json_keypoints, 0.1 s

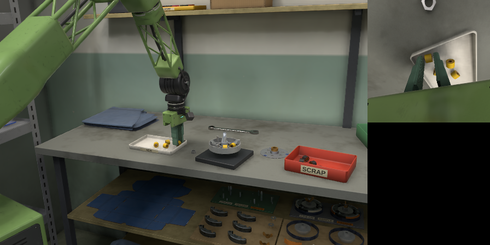R 903 108 11, 1 0 -100, -100 0 -1, 23. Base. Camera -145 -722 511, 76 58 -30, 60 -80 -4
{"arm": {"points": [902.0, 108.7, 130.7, 924.0, 108.3, 10.8, 881.2, 108.2, 10.6]}, "base": [0.0, 0.0, 0.000]}

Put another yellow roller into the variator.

{"arm": {"points": [902.0, 108.8, 130.3, 912.6, 108.3, 10.3, 892.6, 108.2, 10.2]}}
